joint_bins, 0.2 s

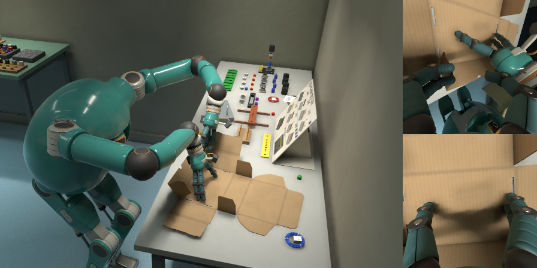R joints 120 42 -84 106 -109 84 5, 529 -7 19, 37 -5 -93, -5 -100 3, 126, tips 0 -77 145, 12 74 147, -12 74 146. L joints 107 79 -68 114 -64 61 -34, 476 96 106, 0 -57 -82, -1 -82 57, 49, tips 0 33 129, 12 -33 131, -12 -32 131. Torso joints 352. Base. Camera 844 -1061 943, -27 80 -53, 94 34 3

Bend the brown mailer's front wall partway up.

128 128 128 128 128 128 128 240 128 128 128 128 128 128 128 128 128 134 115 130 97 129 145 116 99 128 128 128 128 128 128 128 128 128 128 128 128 128
